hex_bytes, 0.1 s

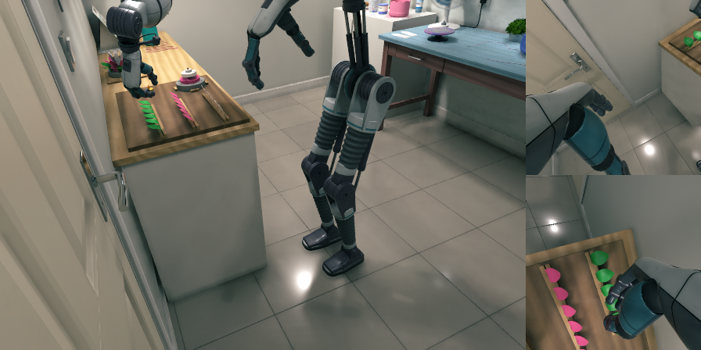R -437 424 1241, 17 67 72, -51 69 -52, 19, tips 22 37 153, 33 76 155, 9 76 155. L 26 250 822, 27 96 12, 87 -30 39, 119, tips 22 14 152, 30 -130 154, 6 -130 154. Base. Camera 1398, -4 56 83, 100 7 0

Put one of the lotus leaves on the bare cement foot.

86A8C670388276D7BBE18800800800800800800800800800800800800800800800000800800800800800800800800800800800800
